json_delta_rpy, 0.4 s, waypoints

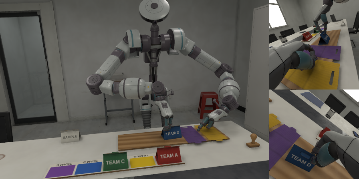R 542 -83 82, -12 0 -99, 99 0 -12, 1, tips 21 46 154, 30 67 156, 6 68 155. L 515 201 15, -14 -39 -91, -59 77 -24, 0, tips 44 -96 117, 40 -136 149, 7 -50 80. Base. Camera 1549 -427 564, -97 15 -21, 16 99 -6

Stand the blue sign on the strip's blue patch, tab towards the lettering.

{"right": {"position": {"x": 0.0, "y": 0.0, "z": 14.0}, "rotation": {"roll": -0.3, "pitch": 0.3, "yaw": 0.1}, "grip": 0.00, "thumb": {"thumb_x": 0.0, "thumb_y": 3.9, "thumb_z": -1.7}, "index": {"index_x": 0.0, "index_y": -2.8, "index_z": -0.3}, "middle": {"middle_x": 0.0, "middle_y": -1.0, "middle_z": -1.0}}, "left": {"position": {"x": 0.4, "y": 0.5, "z": -1.2}, "rotation": {"roll": 0.0, "pitch": 0.1, "yaw": 0.2}, "grip": 0.01, "thumb": {"thumb_x": 0.0, "thumb_y": 0.1, "thumb_z": 0.0}, "index": {"index_x": -0.1, "index_y": -0.1, "index_z": -0.1}}, "base": {"forward": -0.1, "left": 0.0, "turn_left": 0.0}}
